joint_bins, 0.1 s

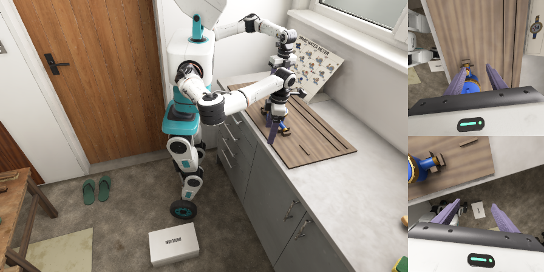R joints 123 69 -112 109 -76 94 42, 409 -351 1059, 0 0 -100, -6 -100 0, 95. L joints 105 14 -93 78 -76 93 -3, 495 35 1069, 1 -1 -100, 92 38 0, 60. Torso joints 400. Base. Camera 176 -1122 1719, -5 74 -67, 100 8 2

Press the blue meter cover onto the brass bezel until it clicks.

128 128 128 128 128 128 128 189 128 134 128 132 128 129 126 120 128 128 128 128
